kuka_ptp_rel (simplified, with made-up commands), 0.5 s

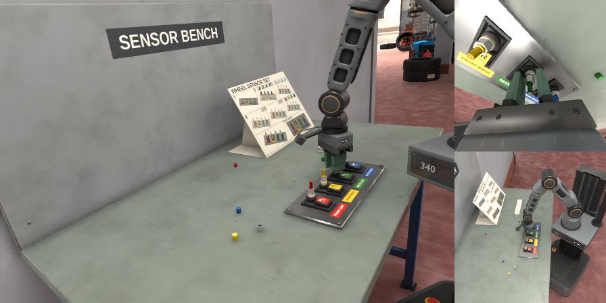R joints 53 33 129 0 18 -48, 263 -270 56, 0 0 -100, -9 -100 0, 23. Torso joints 545. Base. Camera 794 404 435, -28 -90 -34, -93 34 -13

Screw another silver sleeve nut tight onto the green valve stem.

PTP_REL {A1 -0.11, A2 -0.17, A3 0.05, A4 -0.54, A5 0.11, A6 -56.78}
